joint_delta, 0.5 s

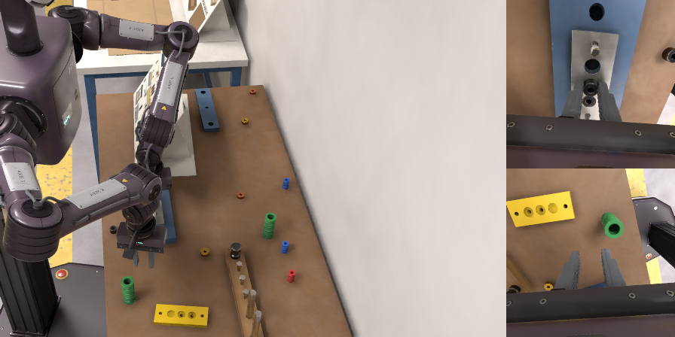R joints 111 61 -127 128 -69 -3 63, 360 -249 152, 0 0 -100, -100 0 0, 28. L joints 82 17 -112 110 -69 -16 108, 325 29 58, 0 0 -100, -96 -28 0, 19. Torso joints 850. Base. Camera 595 -1144 1401, 1 71 -70, 99 8 8

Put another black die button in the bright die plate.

R500500500499500501499508 L495499496493504497494515 B500500500
